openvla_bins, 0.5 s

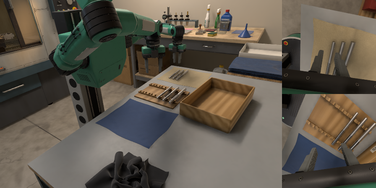R 66 -126 956, 5 88 47, 99 -11 9, 58. L 258 -235 1313, 7 88 47, 82 22 -54, 27. Base. Camera 514, -6 -88 -48

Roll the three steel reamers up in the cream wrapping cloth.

151 113 196 131 176 152 111 122 115 146 129 128 128 71 128 128 128
